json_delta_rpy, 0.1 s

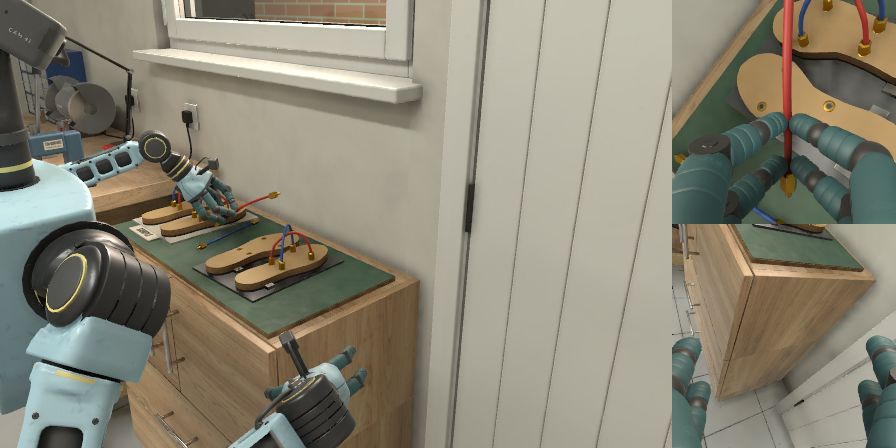R 340 -233 70, 56 68 -48, 83 -41 38, 112, tips 19 -66 131, 19 66 131, -19 66 131, -19 -66 131. L 551 338 128, 57 -32 -76, -75 -58 -31, 0, tips 18 11 130, 19 -5 132, -19 -5 132, -19 13 132. Base. Camera -99 -772 599, 62 69 -37, 74 -67 -1

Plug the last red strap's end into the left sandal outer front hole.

{"left": {"position": {"x": 7.0, "y": -0.7, "z": 2.1}, "rotation": {"roll": -2.4, "pitch": -2.3, "yaw": 2.4}}}
